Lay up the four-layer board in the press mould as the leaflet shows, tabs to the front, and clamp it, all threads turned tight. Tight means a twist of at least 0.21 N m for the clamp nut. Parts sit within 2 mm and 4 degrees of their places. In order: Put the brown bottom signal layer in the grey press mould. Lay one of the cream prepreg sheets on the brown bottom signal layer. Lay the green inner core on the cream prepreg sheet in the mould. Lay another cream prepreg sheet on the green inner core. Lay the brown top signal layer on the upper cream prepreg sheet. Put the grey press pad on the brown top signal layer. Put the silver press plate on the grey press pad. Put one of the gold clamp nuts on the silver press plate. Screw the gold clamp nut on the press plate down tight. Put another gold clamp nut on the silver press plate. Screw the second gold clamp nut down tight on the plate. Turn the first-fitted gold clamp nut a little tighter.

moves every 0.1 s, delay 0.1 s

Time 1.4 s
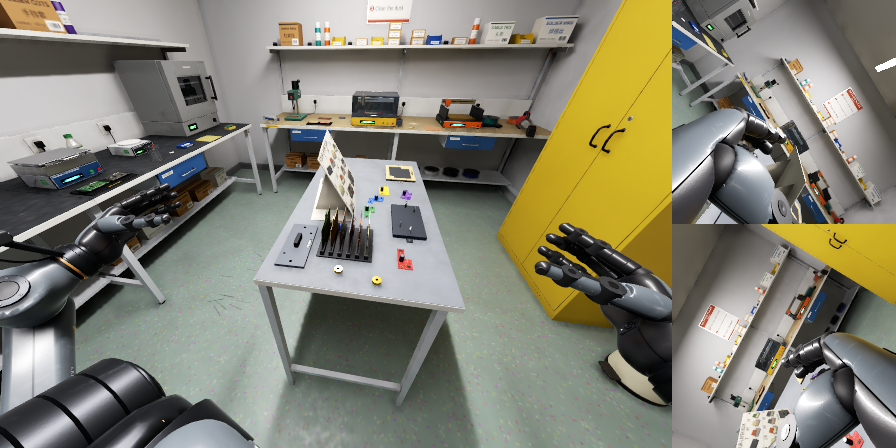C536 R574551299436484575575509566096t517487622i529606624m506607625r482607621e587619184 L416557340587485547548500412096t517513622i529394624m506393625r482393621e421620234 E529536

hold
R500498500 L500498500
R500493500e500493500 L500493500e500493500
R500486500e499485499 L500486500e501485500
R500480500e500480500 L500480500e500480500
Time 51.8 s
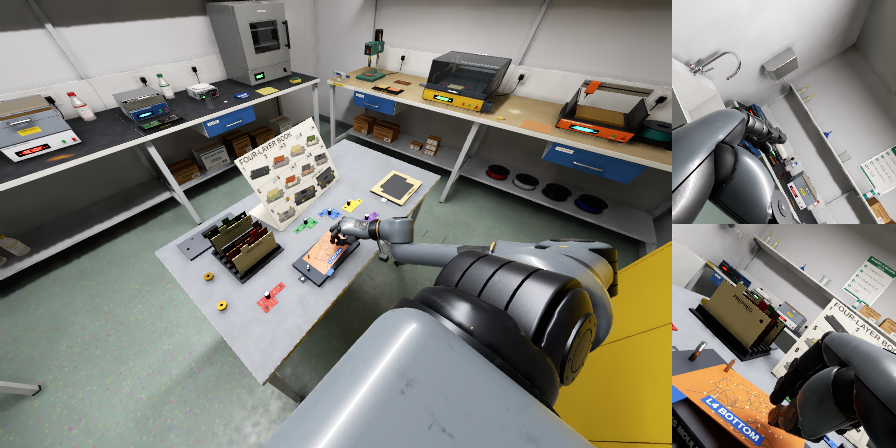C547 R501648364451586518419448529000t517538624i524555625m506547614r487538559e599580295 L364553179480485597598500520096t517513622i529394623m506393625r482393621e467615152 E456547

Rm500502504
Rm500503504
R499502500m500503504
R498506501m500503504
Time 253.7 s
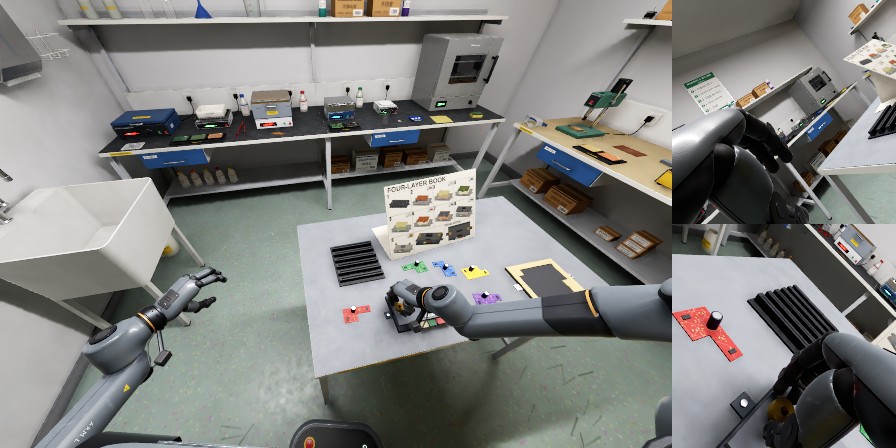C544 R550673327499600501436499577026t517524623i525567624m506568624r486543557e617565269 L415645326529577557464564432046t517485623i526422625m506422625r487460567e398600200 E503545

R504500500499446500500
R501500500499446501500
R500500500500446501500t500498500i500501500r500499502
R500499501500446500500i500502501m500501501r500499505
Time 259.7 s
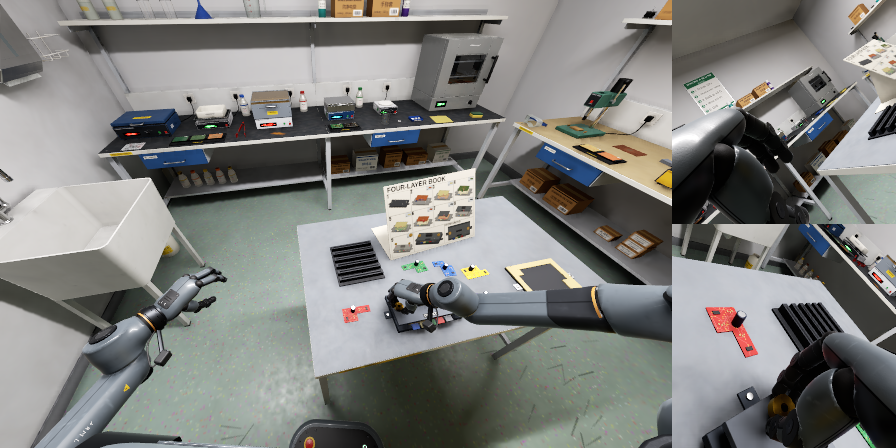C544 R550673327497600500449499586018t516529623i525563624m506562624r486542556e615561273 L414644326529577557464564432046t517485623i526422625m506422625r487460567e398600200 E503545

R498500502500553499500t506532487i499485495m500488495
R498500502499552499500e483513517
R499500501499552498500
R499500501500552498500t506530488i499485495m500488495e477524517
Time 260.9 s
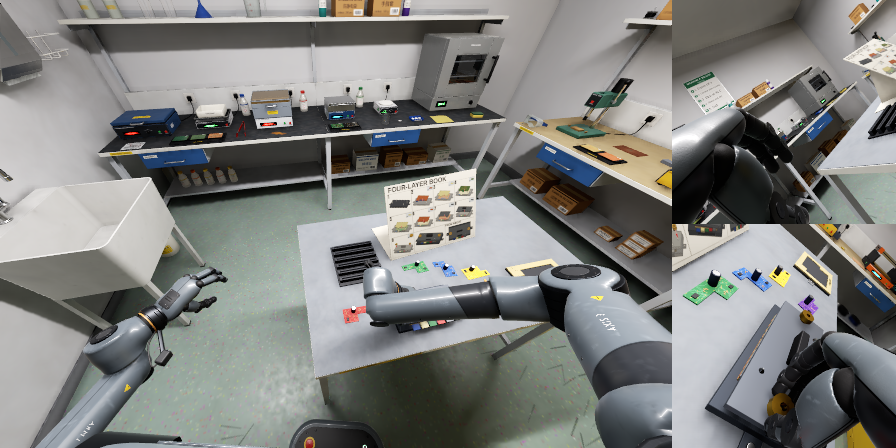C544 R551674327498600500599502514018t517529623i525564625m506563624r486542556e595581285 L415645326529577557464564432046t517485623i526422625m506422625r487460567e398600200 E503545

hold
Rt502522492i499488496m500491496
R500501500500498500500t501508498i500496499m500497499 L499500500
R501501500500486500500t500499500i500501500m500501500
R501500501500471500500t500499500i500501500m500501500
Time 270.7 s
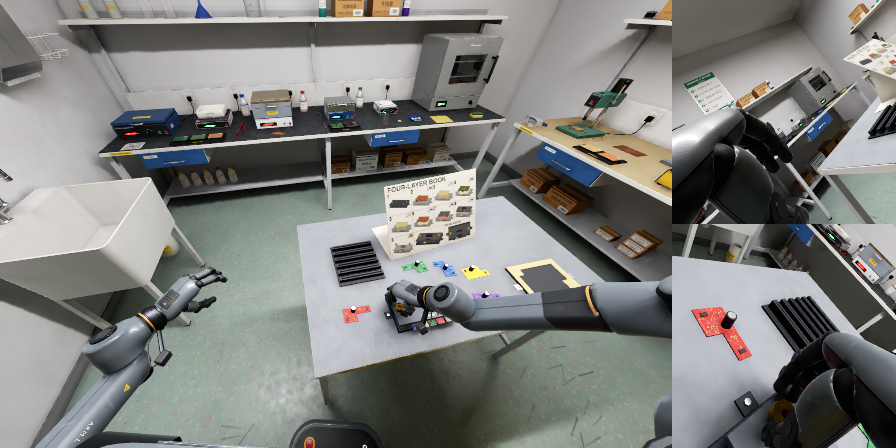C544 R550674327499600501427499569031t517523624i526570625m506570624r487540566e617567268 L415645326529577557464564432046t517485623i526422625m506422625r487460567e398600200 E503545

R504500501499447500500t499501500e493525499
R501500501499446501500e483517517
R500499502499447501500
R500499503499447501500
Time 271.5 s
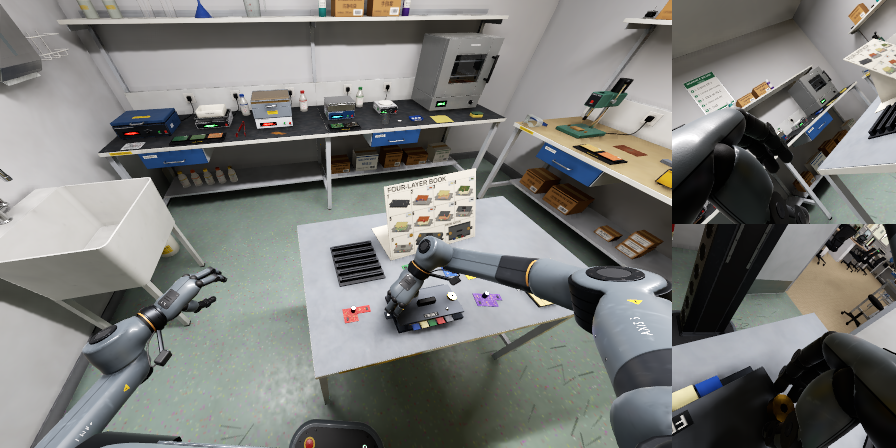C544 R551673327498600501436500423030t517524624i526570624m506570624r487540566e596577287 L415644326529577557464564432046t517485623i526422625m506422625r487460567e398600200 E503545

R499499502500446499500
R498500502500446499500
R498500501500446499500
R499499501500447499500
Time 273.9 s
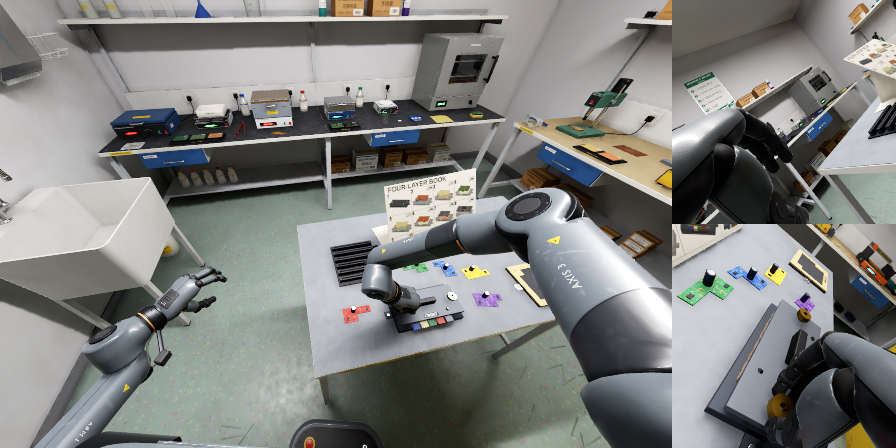C544 R551674326500600499600500503018t516529623i525565625m506563624r487540564e576560301 L415644326529577557464564432046t517485623i526422625m506422625r487460567e398600200 E503545

R501500499500548500500t504527490i499485495m500488495
R501500499501553500500t505531488i499484494m500487494r500500497
R501500498501554500500t505533486i499482494m500485494r500500497 L501500500
R501500498500555501500
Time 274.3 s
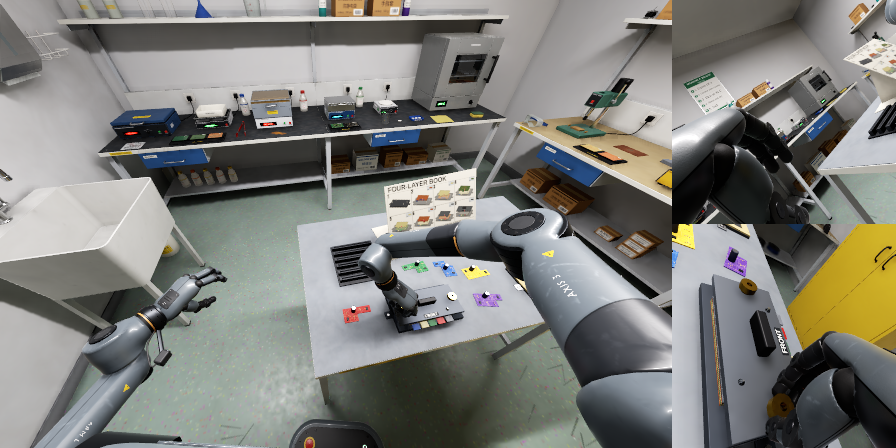C544 R551674326500600500576500435018t516529623i525564624m506563624r487540560e578569298 L415644326529577557464564432046t517485623i526422625m506422625r487460567e398600200 E503545

R500500498500555501500m500486494r500501498
R500500498500554501500r500501498
R499500498501554501500e524509486 L499499499
R498500498501554500500t506531487i499484494m500488494r500501499
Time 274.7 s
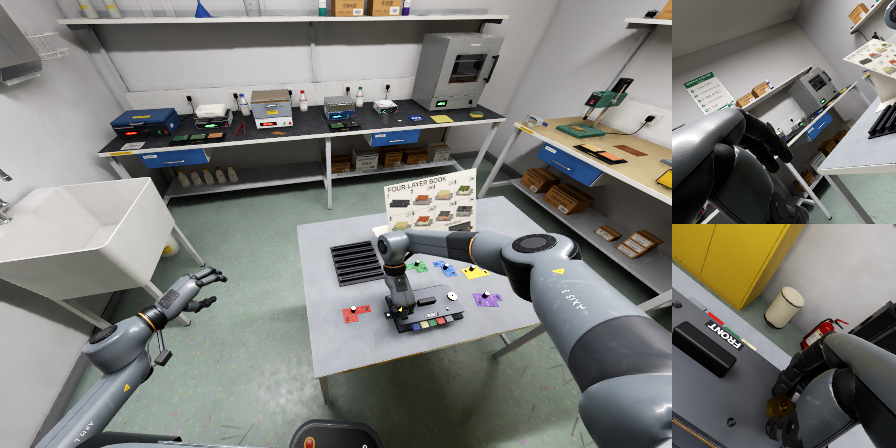C544 R551674327499600500502500400017t516529623i525564625m506562624r487541558e586576293 L415645326529577557464564432046t517485623i526422625m506422625r487460567e398600200 E503545

R498500498500554500500
R498500498501555501500t505530489i499485495m500489495r500502499 L500500499
R498500499501555501500
R497500499501555501500
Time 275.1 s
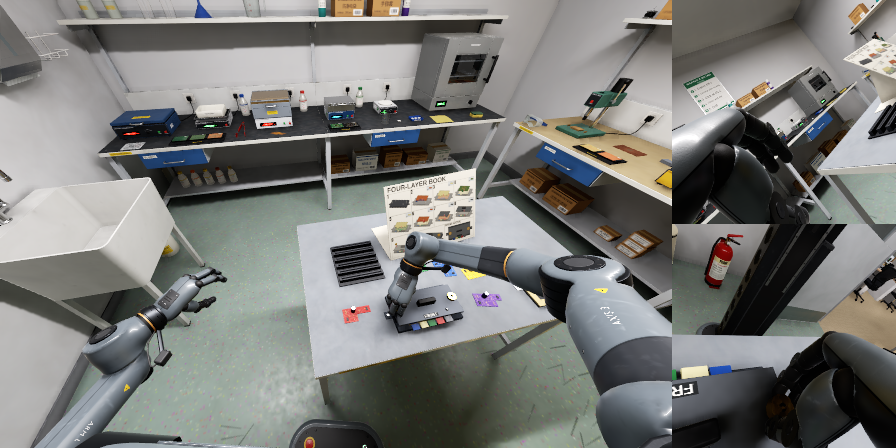C544 R551674327500600500427500432017t516529623i525564625m506562624r486543557e601577282 L414645326529577557464564432046t517485623i526422625m506422625r487460567e398600200 E503545

R497500499501555501500t505529489m500490496
R497500500501554501500t505528489i499486495m500491496e531491468
R497500500501555501500t505528490
R497500500501553500500t505529489m500490496
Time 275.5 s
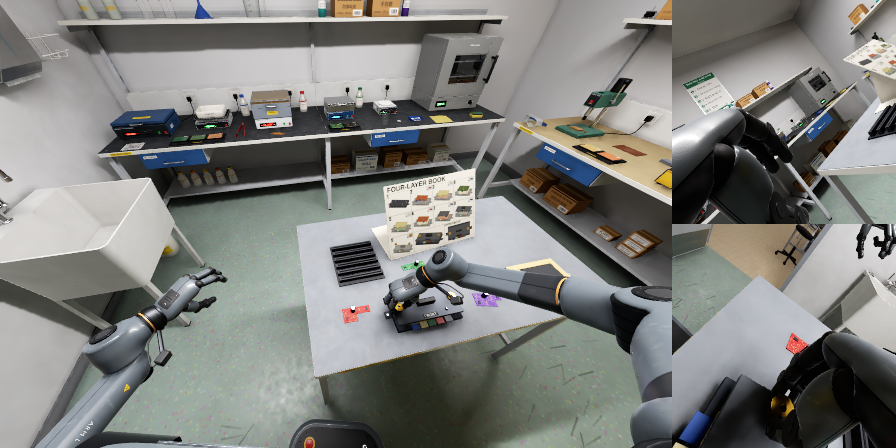C544 R550674328499600499400499509018t516528623i525563624m506562624r486543556e614574269 L414645326529577557464564432046t517485623i526422625m506422625r487460567e398600200 E503545

R497500500501548500500t505530488
R496500501501543500500
R496499501501537501500
R497499501501530501500t507531488i499486495m500489495
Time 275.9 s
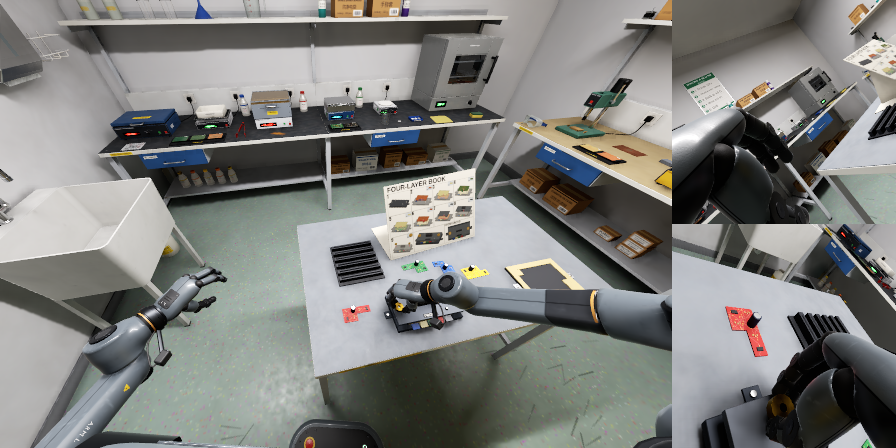C544 R550674328499600499430500572018t515528623i525563624m506562624r486543556e615562273 L414644326529577557464564432046t517485623i526422625m506422625r487460567e398600201 E503545

R498499501501517499500
hold
hold
R498499501501499500500
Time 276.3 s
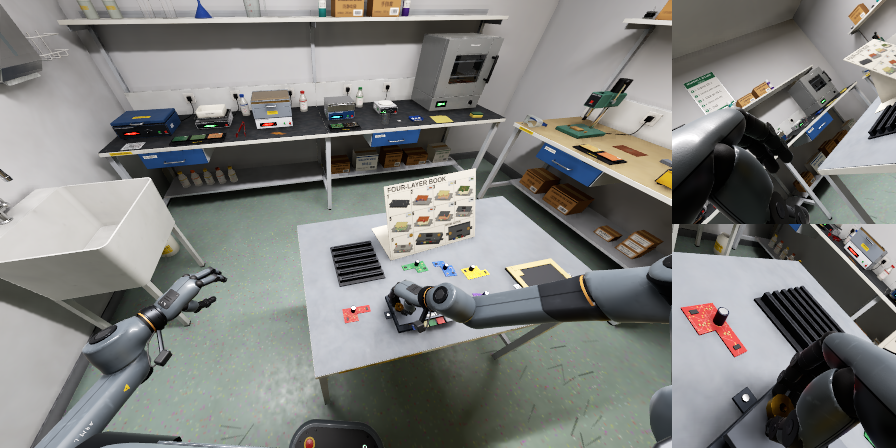C544 R551674327499600499448500585018t516528623i525563624m506562624r486543556e613558277 L415645326529577557464564432046t517485623i526422625m506422625r487460567e398600200 E503545

hold
hold
R497499501501511500500t507533487i499484495m500489495
R497499501501523500500t507535485i499484494m500488494e495501506
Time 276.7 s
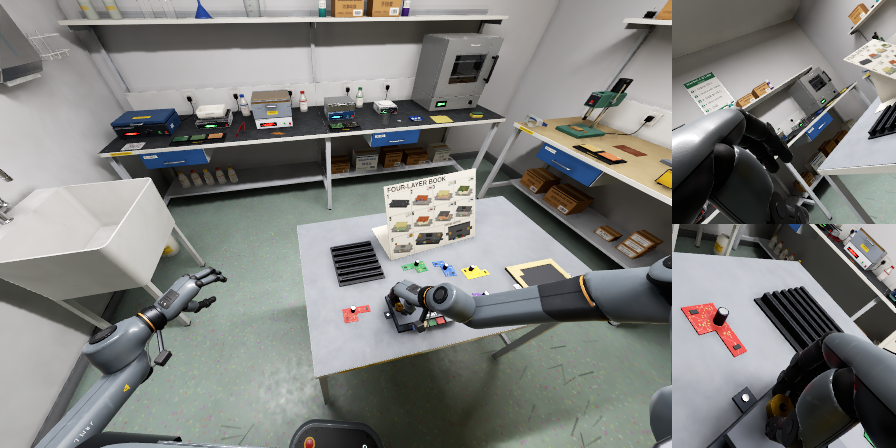C544 R551674327499600499450500586018t516528623i525563624m506562624r486543556e612558278 L414644326529577557464564432046t517485623i526422625m506422625r487460567e398600200 E503545

R497499501501526500500
R497500501501525500500e497509502
R497500501501516499500
hold
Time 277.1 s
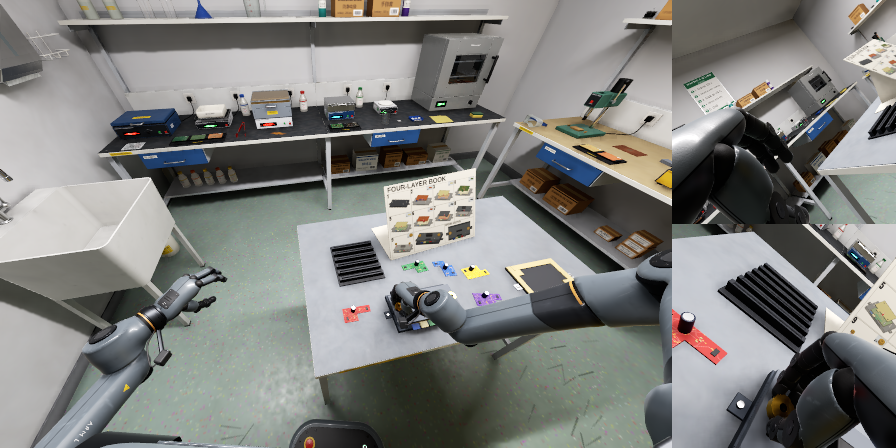C544 R551674327498600500485500599017t515529623i525563624m506562624r486543556e611561279 L414644326529577557464564432046t517485623i526422625m506422625r487460567e398600201 E503545

hold
R498499501500511500500
R498499501500523500500
R497499501501526500500
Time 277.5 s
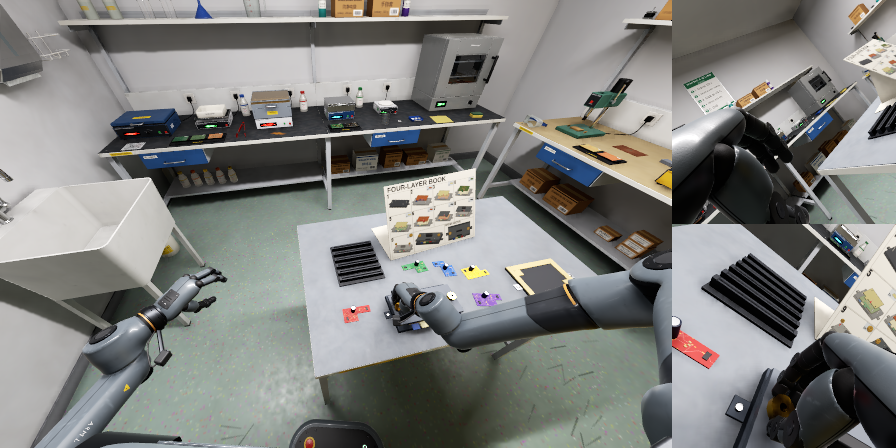C544 R551674327498600499499501600017t514529623i525563624m506562624r486543556e610562279 L414645326529577557464564432046t517485623i526422625m506422625r487460567e398600200 E503545

R497499501501525499500
R498499501500516499500t511534485
hold
hold
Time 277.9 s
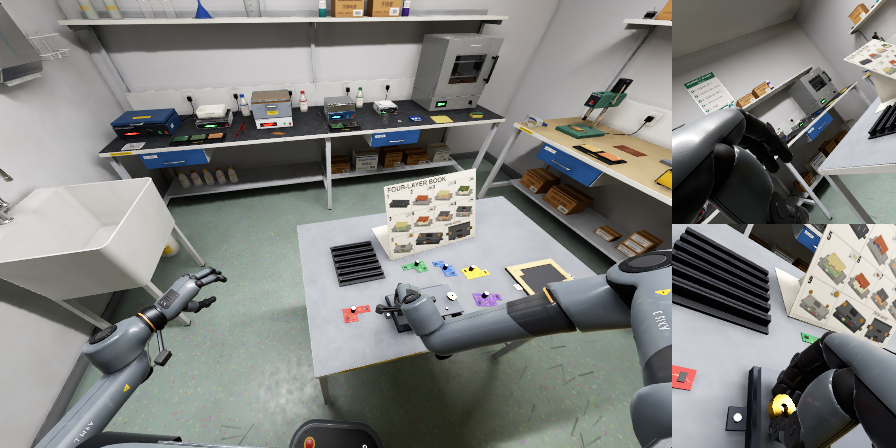C544 R551674327498600499527501596017t513529623i525563624m506563624r486543556e608566280 L415645326529577557464564432046t517485623i526422625m506422625r487460567e398600200 E503545

R498499501501512500500e493504506
R498499501501522500500
R498499501500515499500
R497499501500505499500t513534485i499483494m500486494
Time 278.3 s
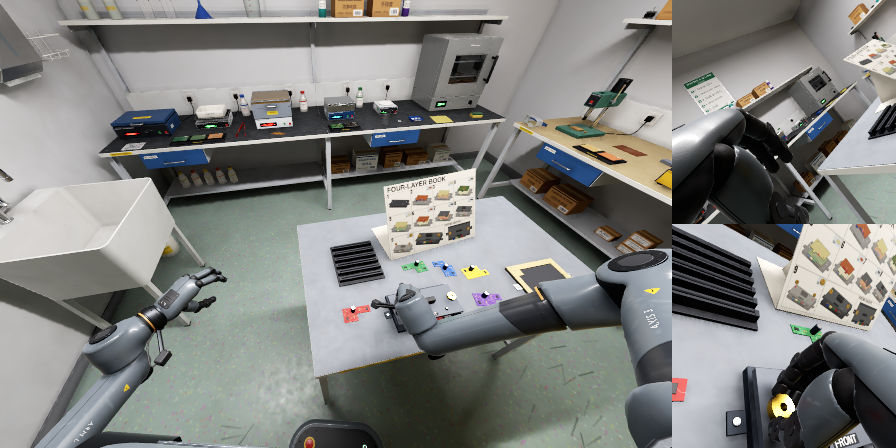C544 R551674327498600500545501589017t513529623i525563624m506563624r486543556e606568282 L414644326529577557464564432046t517485623i526422625m506422625r487460567e398600201 E503545

hold
hold
R498499501500512500500
R497499501500522500500
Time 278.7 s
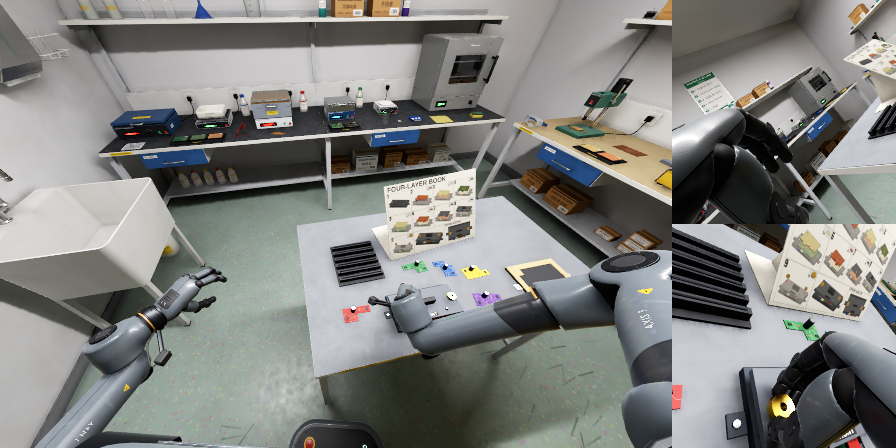C544 R551674327499600500549501587017t514529623i525563624m506563624r486543556e604569283 L414644326529577557464564432046t517485623i526422625m506422625r487460567e398600201 E503545

R497499501500516500500
Rt507532486m500484493
hold
Rt502531486i499485494m500483492
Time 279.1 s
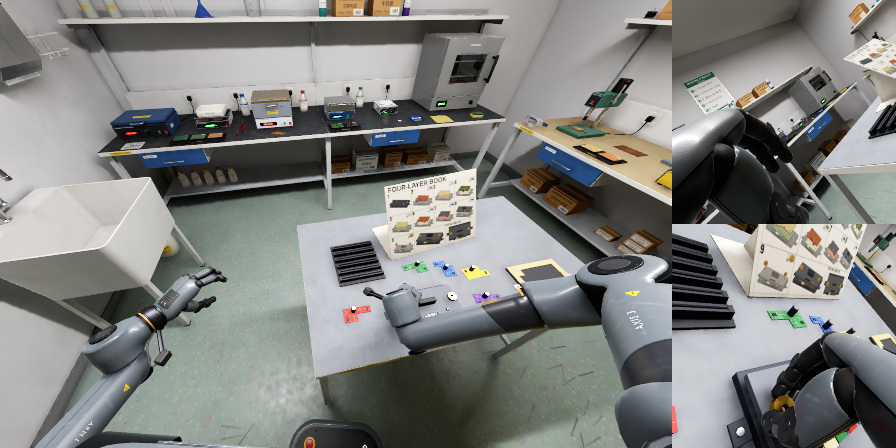C544 R551674327498600500564501577015t522531623i525562624m506564624r486543556e603572283 L415645326529577557464564432046t517485623i526422625m506422625r487460567e398600200 E503545

Rt501524491i499489496m500487495
R499500500t500508498i500496499m500495499
Rt500499500i500501500m500501500e498499502
Rt501499500
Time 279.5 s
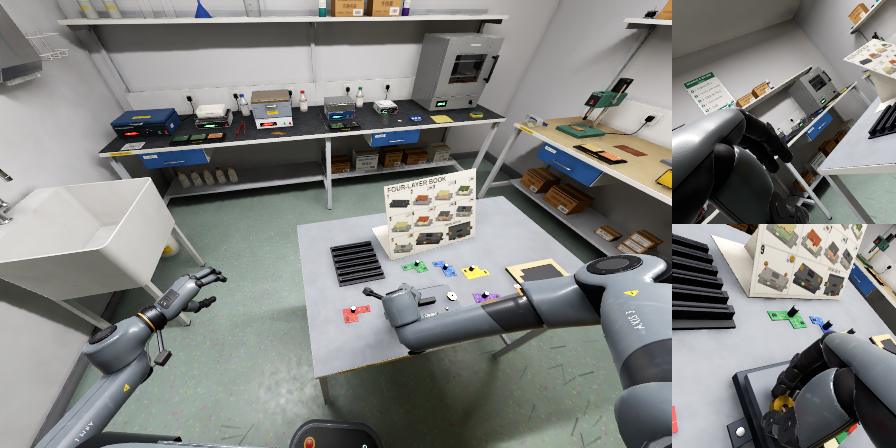C544 R550674327499600500564501577017t522530623i525562624m506565625r486543556e603571283 L415645326529577557464564432046t517485623i526422625m506422625r487460567e398600200 E503545

R499500499500497500500t501499500i500502500m500502500
R500500499500483500500t501498500i500502500m500502500
R501500499500467500500t499495500i500505500m500504500r500499502e513484493
R501499499500460500500t497495500i501505500m500505500r500499505
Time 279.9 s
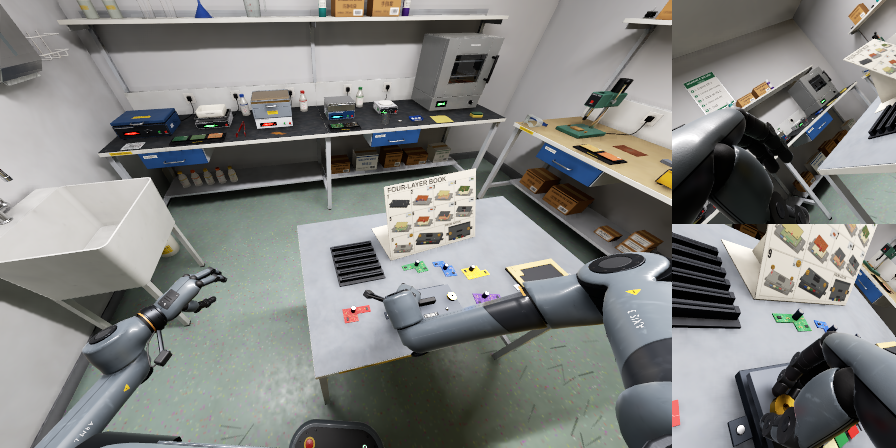C544 R550674327499600500549501587021t522528623i525565624m506567625r486543556e606568282 L415645326529577557464564432046t517485623i526422625m506422625r487460567e398600200 E503545

R501499499500459500500t496496500m500503500r500499505e515480490
R501500500500459500500t496498500m500500499r500499505
R501500501500462500500m500499500r500499505
R502500500500476500500m500499500r500499504
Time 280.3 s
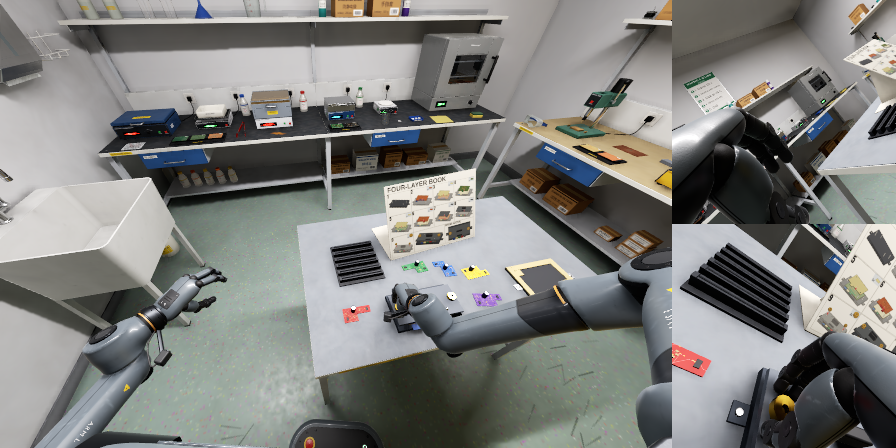C544 R550674327500600500490500599030t518524623i526570624m506571624r487542562e611561278 L414645326529577557464564432046t517485623i526422625m506422625r487460567e398600200 E503545

Rr500499504
R501500500500499501500
R500500500
Rt499500500
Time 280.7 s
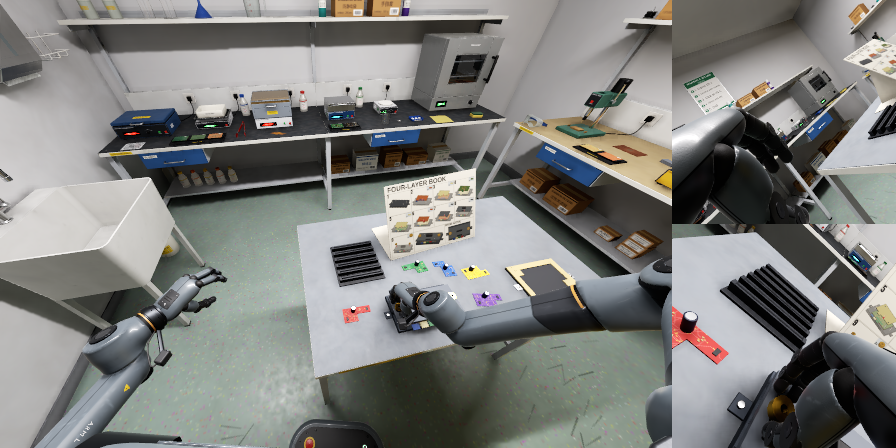C544 R551674327499600500476500597030t518523623i526570624m506570624r487540567e612561277 L415645326529577557464564432046t517485623i526422625m506422625r487460567e398600200 E503545

Rt499502500i500498500m500497500
R501500500t499504500i500496500m500495500
Ri500496500
R501500500t500503500i500496500m500495500
Rt500498500i500496500m500495500
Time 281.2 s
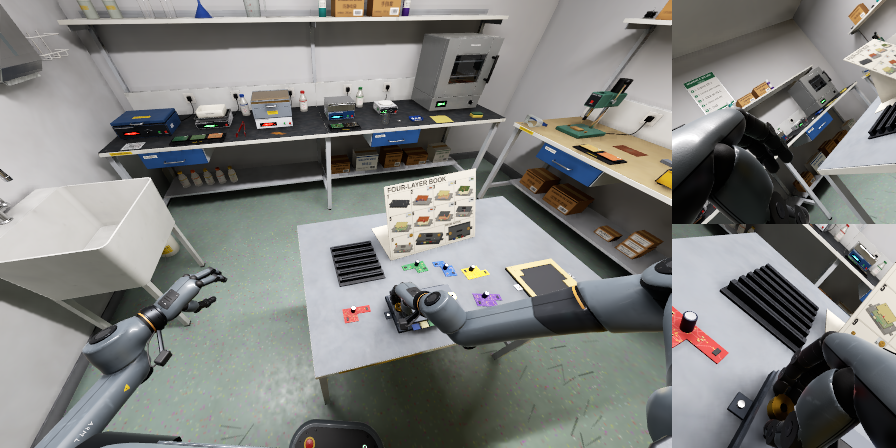C544 R551674327499600500476500597023t517526623i525566624m506566625r487540567e613561276 L415645326529577557464564432046t517485623i526422625m506422625r487460567e398600200 E503545

Ri500496500m500499500
Rt500501500i500500499m500499500
Rt501514497i500495498m500494497r500500498
Rt503526492i499489496m500488494r500500497
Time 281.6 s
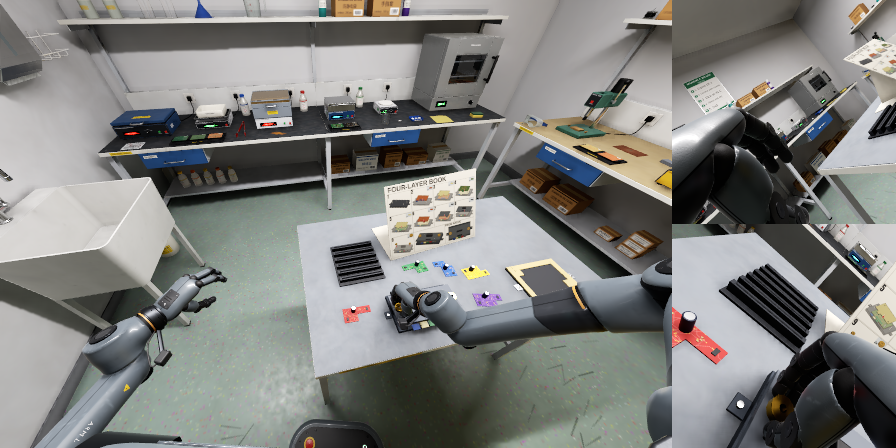C544 R551674327499600500476500597023t517525623i525564624m506564625r487540567e613561276 L415645326529577557464564432046t517485623i526422625m506422625r487460567e398600200 E503545

Rm500488495
R500500500500501500500t502522493i499488497r500500497
R500500500500509500500r500500497e496500505
R500500500500517500500
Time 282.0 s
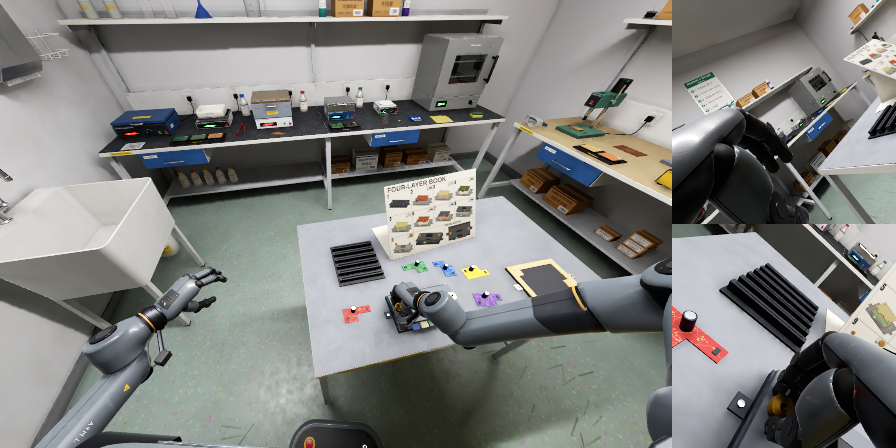C544 R551674327499600500478500598018t517528623i525563624m506563624r487540563e612561277 L415645326529577557464564432046t517485623i526422625m506422625r487460567e398600200 E503545

R500500500500520500500t502522493r500500497
R501500500500520500500
R502500499500520500500t505526491i499490496m500486494r500500497e493506506
R502500499500519500500t506529489i499489495m500483492r500501497
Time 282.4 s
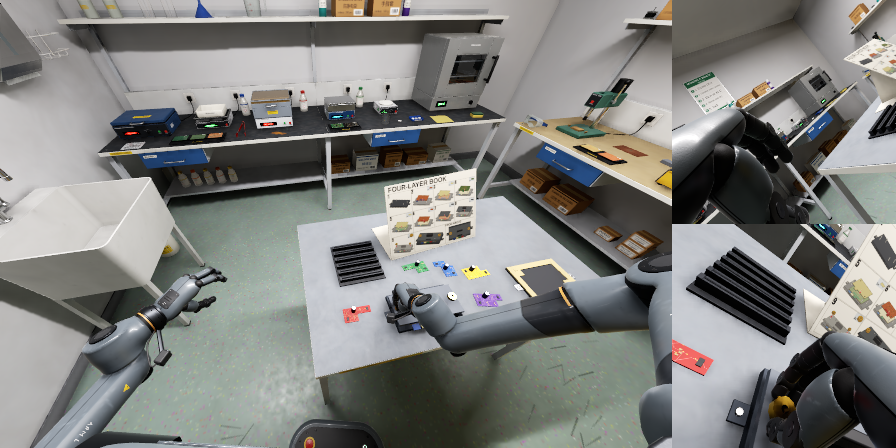C544 R551674327498600500508500600018t514528623i525561624m506564625r487540560e610563279 L415645326529577557464564432046t517485623i526422625m506422625r487460567e398600200 E503545

R502500499500512499500t507532487i499487495m500482491 L502500500
R503500499500505499500
Rr500501499
hold
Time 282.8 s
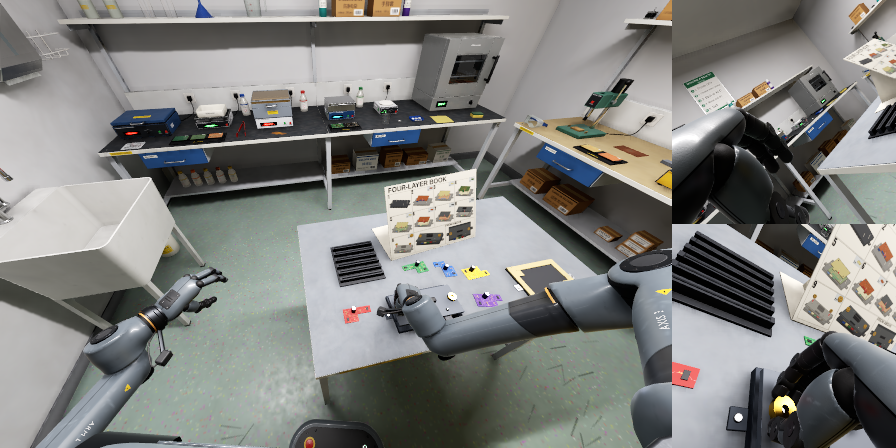C544 R551674327499600500522500598017t514529623i525561624m506565625r487542557e609565280 L415645326529577557464564432046t517485623i526422625m506422625r487460567e399600200 E503545

R503500499t506524492i499490497m500486494
Rt502508498i500497499m500495498
Rt500499500i500501500m500501500r500499501
Rt500499500
Rt500498500i500501500m500501500
R501500500t500498500i500501500m500502500 L500499499
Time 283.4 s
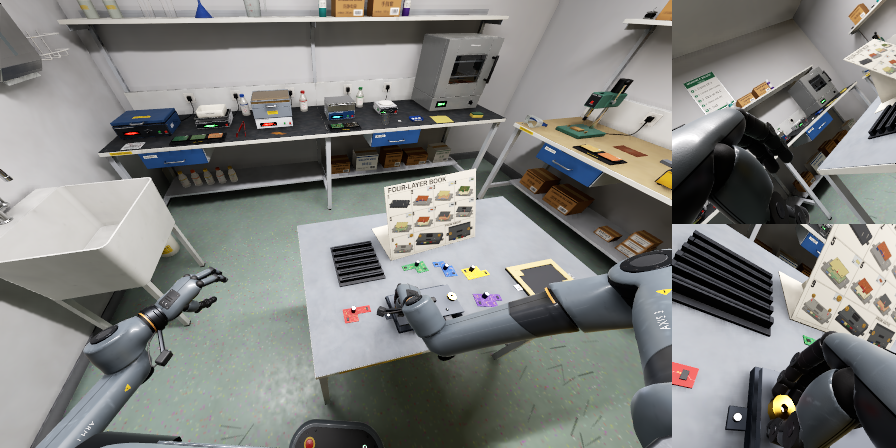C544 R551674327499600500522500597022t514527623i525564624m506566625r487541558e609565280 L415645326529577557464564432046t517485623i526422625m506422625r487460567e399600200 E503545

Rt500495500i500505500m500506500r500500501
Rt501492500i501510500m500508500r500499505
Rt502493501i501511500r500499506 L500500500
Rt502496501i501506500m500505500r500499506
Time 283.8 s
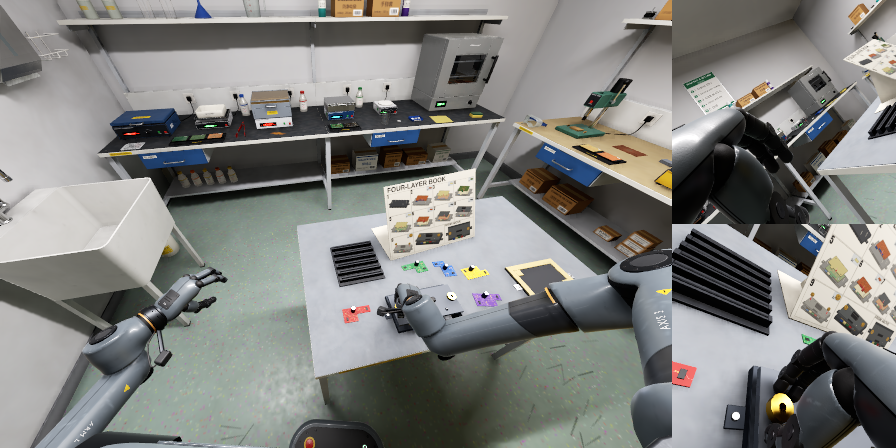C544 R551674327499600500523500597037t515520623i526573624m506573625r487540562e608565280 L415645326529577557464564432046t517485623i526422625m506422625r487460567e398600200 E503545

Rm500502499r500500504
Ri500499500r500500503
Rm500499500
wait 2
Rt501501499
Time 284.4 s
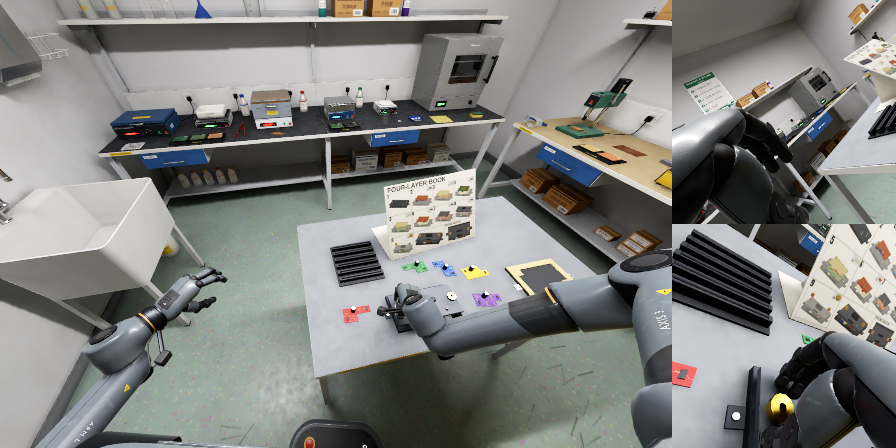C544 R551674327499600500523500597039t516519624i526575624m506574625r487540566e608565280 L415645326529577557464564432046t517485623i526422625m506422625r487460567e398600200 E503545

R500499500
R500491500
R501482501500499500500
R505473505500496500500t500499501e509476495
R512470512500490500500
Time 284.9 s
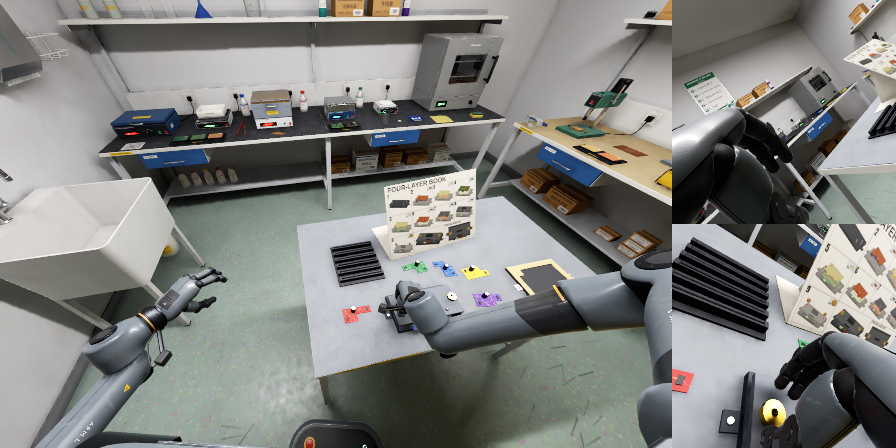C544 R552667328499600500520500598038t517519623i526574624m506574625r487540566e611559279 L415645326529577557464564432046t517485623i526422625m506422625r487460567e398600200 E503545

R527481524499477500500
R542493533500465500500
R549498529500459500500
R550501518499458500500 L502500501
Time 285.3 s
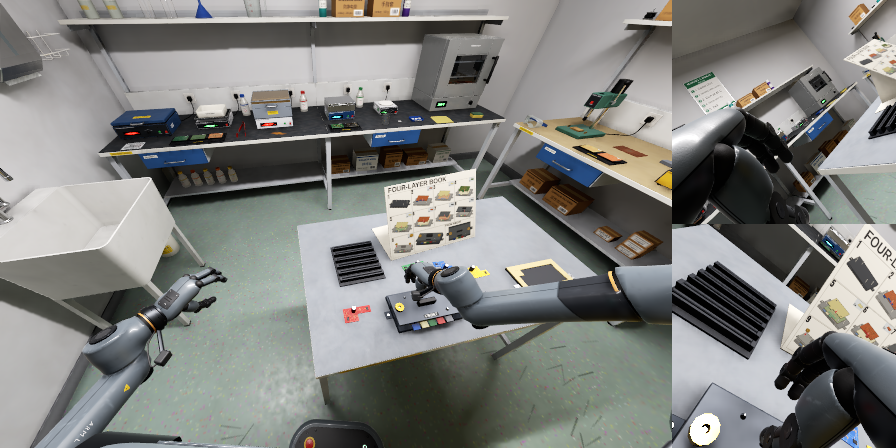C544 R567661340499600501473499596039t517519624i526574624m506574625r487540566e618551270 L415645326529577557464564432046t517485623i526422625m506422625r487460567e398600200 E503545

R551501506499458500500
R551501497499458500500 L499500499
R548501490500460500500
R543502486500463501500
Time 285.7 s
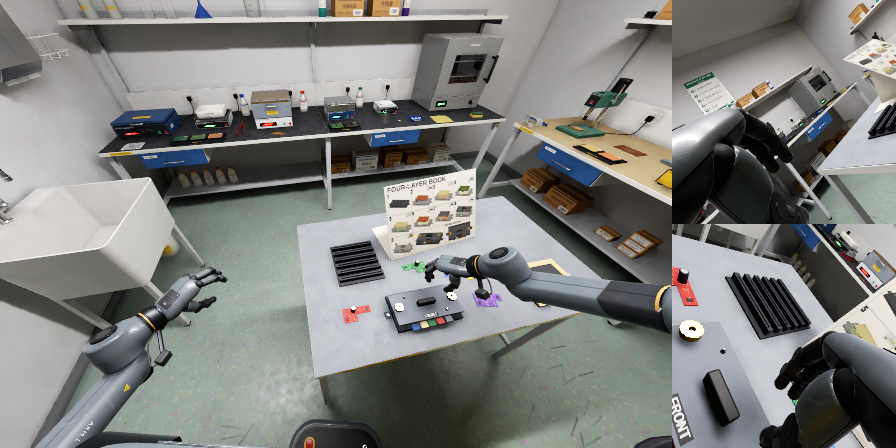C544 R588661341500600501421499562039t517519624i526574624m506574625r487540566e623560260 L414645326529577557464564432046t517485623i526422625m506422625r487460567e398600200 E503545

R530511488500474501500
R515518493500486501500
R506514497499494500500
hold
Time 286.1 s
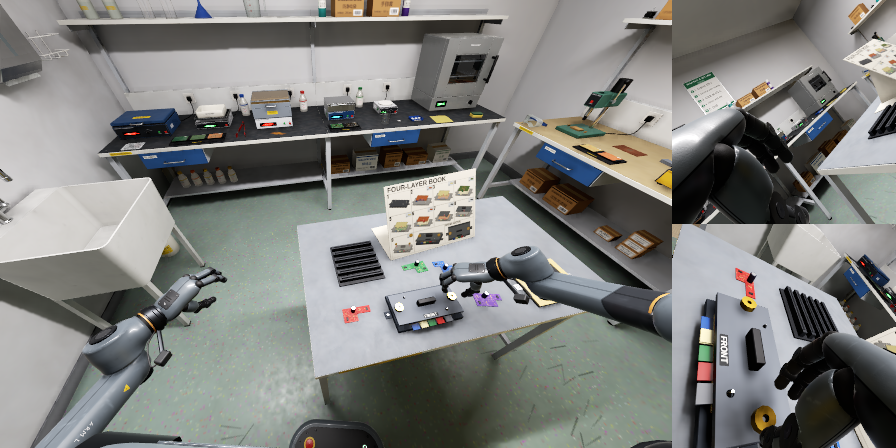C544 R597666337498600501408498539039t517519624i526574624m506574625r487540566e621566261 L414645326529577557464564432046t517485623i526422625m506422625r487460567e398600200 E503545

hold
R499500499500500500500
hold
R500502500t500504500i500498500m500497500
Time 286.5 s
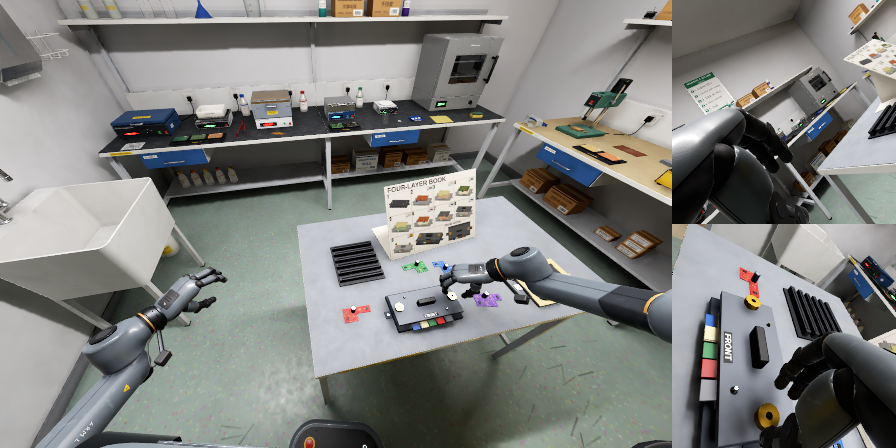C544 R597666337498600501408498538039t517519624i526574624m506574625r487540566e621567261 L415645326529577557464564432046t517485623i526422625m506422625r487460567e398600200 E503545

R501508500t500505500i500496500m500496500
R501514500t500502500i500501500m500499500
R500516500t500508498i500497500m500496499r500500499
R499515501t500501500i500499500m500499500r500500501
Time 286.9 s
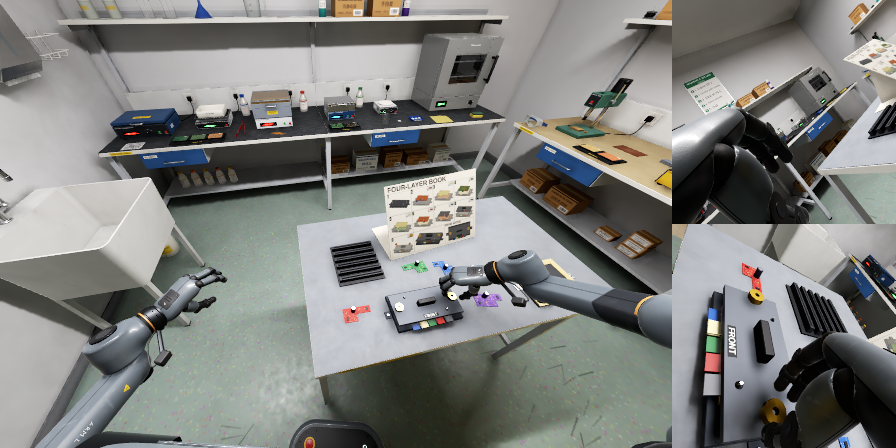C544 R597671337498600501408498538033t517523624i526573624m506571625r487540566e619570262 L415645326529577557464564432046t517485623i526422625m506422625r487460567e398600200 E503545

R500509500t500506499i500497500m500497499r500501500
Rt501510498i500495499m500495499r500501498
Rt500498500i500499500m500500501r500500501
Rt500495501m500501501r500499501
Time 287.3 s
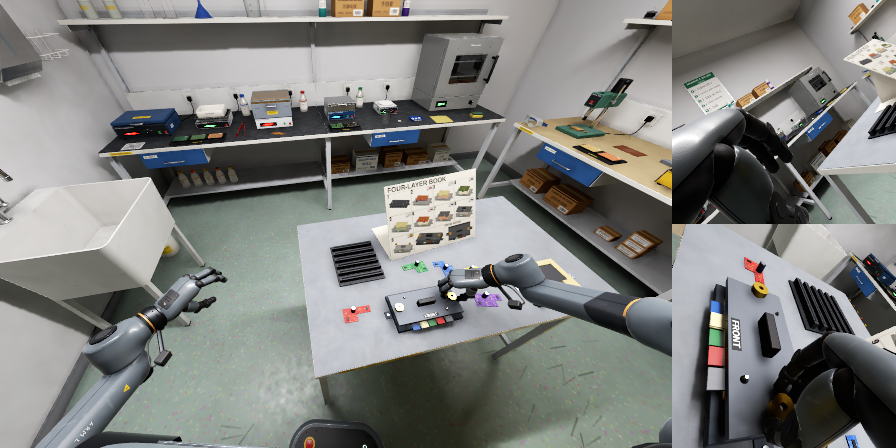C544 R597674337499600501408498539023t517529623i525568624m506567624r487541565e619572263 L415645326529577557464564432046t517485623i526422625m506422625r487460567e398600200 E503545

Rt500495501i500500501
Rt500498501i500497501
Ri500496500
R500501500i499494500
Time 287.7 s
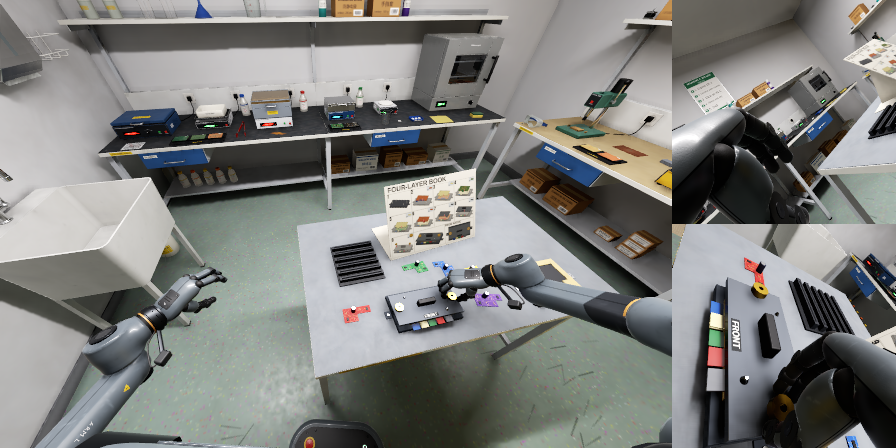C544 R597674337499600501408498538027t517525624i525567625m506569625r487540567e619572263 L415645326529577557464564432046t517485623i526422625m506422625r487460567e398600200 E503545

Ri499494500
Ri499495500
Rt500507499i500497499m500496499
Rt501521494i499491496m500490496r500500498
R501501500t503532488i499485494m500485494r500500497
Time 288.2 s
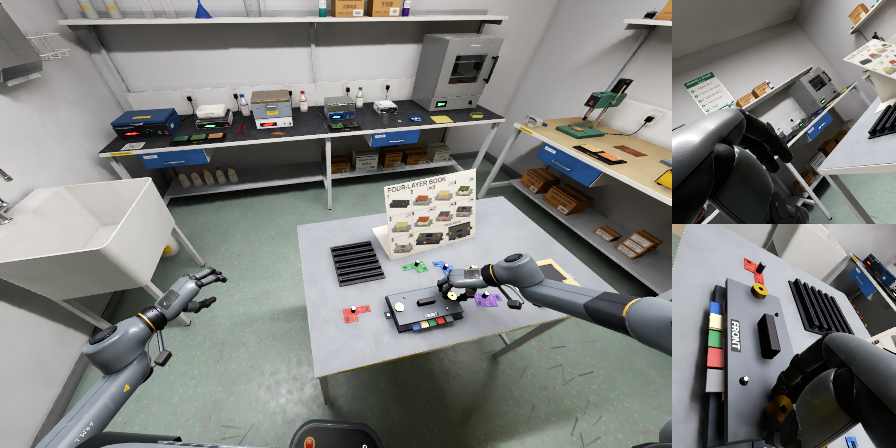C544 R597674337499600501408498538023t517526624i525563625m506568624r487540567e619572263 L415645326529577557464564432046t517485623i526422625m506422625r487460567e398600200 E503545

Rt504533486i499483493m500486494
R500500501500502500500i498482493m500486495r500500497
R500500501500510500500t504531487r500500497
R500500501500519500500
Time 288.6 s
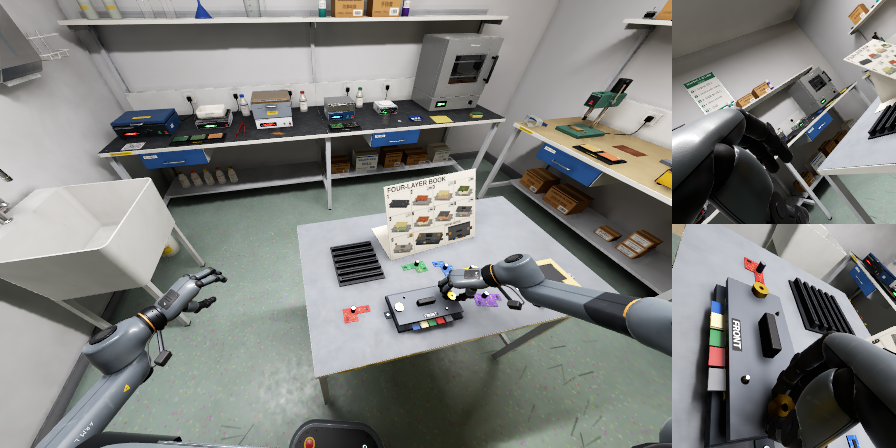C544 R597674337499600500409498541017t517530623i525563624m506565623r487540563e619571262 L415645326529577557464564432046t517485623i526422625m506422625r487460567e398600200 E503545

R500500501501528500500m500486494r500500497
R500500501501534500500
R501500502500536500500
R501500502500535500500t509531487r500501497
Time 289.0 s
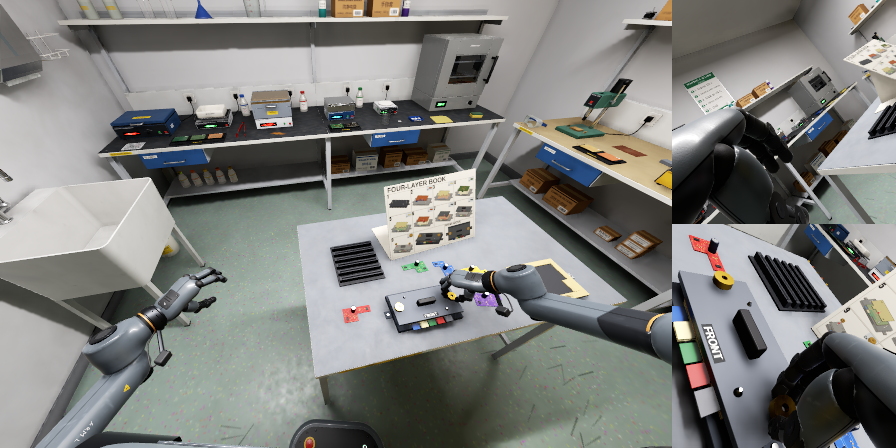C544 R597674337498600501436498577017t513530623i525562624m506565624r487540560e624568254 L415645326529577557464564432046t517485623i526422625m506422625r487460567e398600201 E503545

R501500502500530499500
R502500502500525499500
R501500501501514500500
Rr500501499
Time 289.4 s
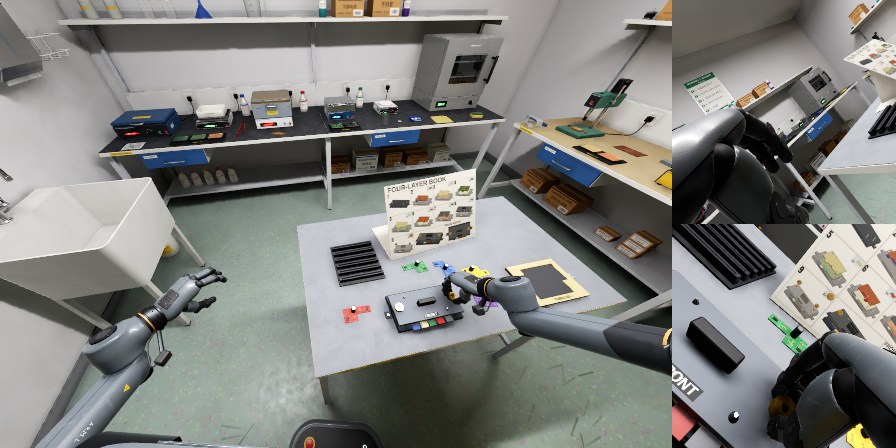C544 R597674337499600500472499596017t515529623i525562624m506564623r487541557e625567251 L415645326529577557464564432046t517485623i526422625m506422625r487460567e398600200 E503545

hold
hold
R501500501500512500500
R501500501500523500500
